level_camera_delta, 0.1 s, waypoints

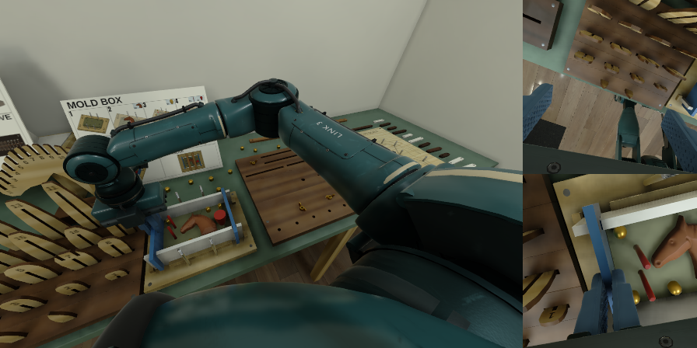R -256 378 216, 0 100 1, 93 0 37, 7. L -490 142 96, 0 100 0, 85 0 52, 110. Base. Head -31 43. Camera 439, 0 68 73, 100 0 0

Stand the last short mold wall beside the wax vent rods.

R500508498499500500493 L500500500 B501500500 E501500
